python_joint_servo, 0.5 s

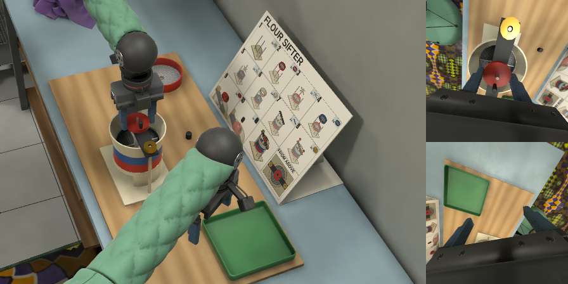R joints 103 28 -94 86 -79 93 91, 858 -54 216, -1 0 -100, -55 -84 0, 110. L joints 123 51 -117 116 107 -80 -7, 688 237 193, 0 0 -100, 91 41 0, 57. Torso joints 562. Base. Camera 779 -906 1369, 5 68 -73, 100 0 7
right.servo_j([1.796, 0.483, -1.637, 1.503, -1.377, 1.619, 1.596])
right.gripper.move(0.110)
left.servo_j([2.148, 0.883, -2.051, 2.024, 1.873, -1.403, -0.124])
left.gripper.move(0.057)
torso.move(0.562)
base.move(0.000, 0.000, 0.000)

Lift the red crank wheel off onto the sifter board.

left.servo_j([2.165, 0.894, -2.023, 1.981, 1.902, -1.455, -0.168])
left.gripper.move(0.047)
